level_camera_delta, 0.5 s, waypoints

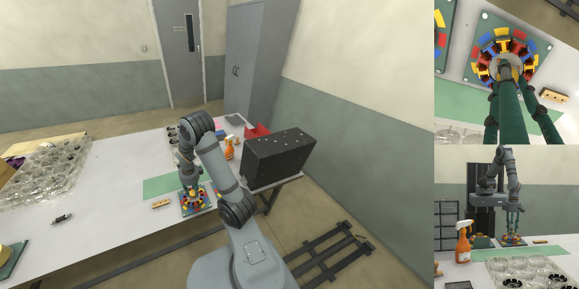R -139 745 462, 0 100 0, -3 0 -100, 39. Base. Camera 821, 0 64 77, 100 0 0

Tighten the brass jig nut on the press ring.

R500500500501570500491
